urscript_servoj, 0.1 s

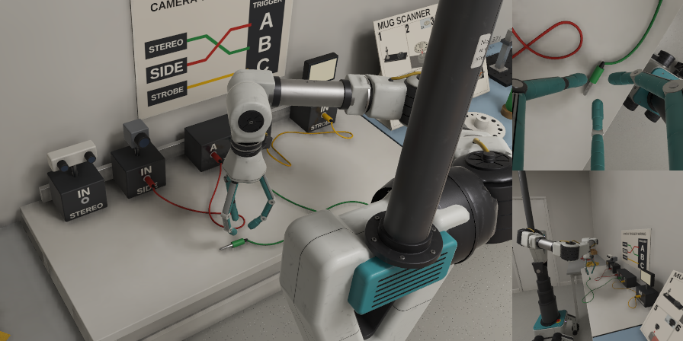R joints 75 35 -80 106 -103 93 69, 448 -59 67, 0 0 -100, -100 0 0, 32, tips 0 -22 199, 19 11 199, -20 12 199. Torso joints 368. Camera -354 414 995, 65 -41 -64, -48 -88 7
servoj([1.3054, 0.6184, -1.4014, 1.8429, -1.8054, 1.6311, 1.1986])
rq_move(208)
set_thumb([0.000, -0.022, 0.199])
set_index([0.019, 0.011, 0.199])
set_middle([-0.020, 0.012, 0.199])
set_torso([0.368])

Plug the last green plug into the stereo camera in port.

servoj([1.2727, 0.6158, -1.4417, 1.8346, -1.8459, 1.5794, 1.1929])
set_index([0.019, 0.011, 0.200])
set_middle([-0.020, 0.011, 0.199])
